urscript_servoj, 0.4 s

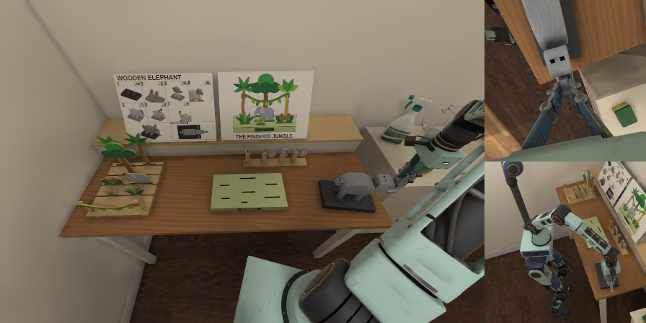R joints 38 44 5 82 -4 55 -130, 504 -331 173, 0 0 -100, 99 14 0, 15. Torso joints 416. Base. Camera -6 153 746, 61 15 -78, 24 -97 0
servoj([0.6667, 0.7626, 0.0869, 1.4269, -0.0715, 0.9566, -2.2741])
rq_move(227)
set_torso([0.416])
set_base([0.000, 0.000, 0.0000])

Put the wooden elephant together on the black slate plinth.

servoj([0.6666, 0.7804, 0.0865, 1.4275, -0.0737, 0.9379, -2.2729])
rq_move(255)
